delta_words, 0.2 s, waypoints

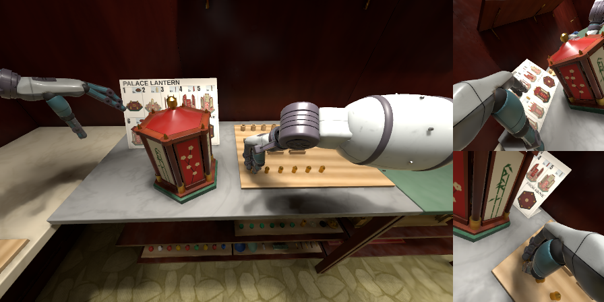R 98 390 394, 0 100 0, -36 0 93, 5, tips 22 45 153, 33 68 154, 9 72 155. L -408 228 450, 24 94 26, -65 35 -68, 119, tips 22 14 152, 30 -130 154, 6 -130 154. Base. Head -1 39. Camera 434, 0 63 78, 100 0 0

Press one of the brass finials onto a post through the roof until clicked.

R up 20 tipaway 0 close 5t500513496i499496498m500492497 L up 1 away 1 tipaway 0 B500500500 E498500
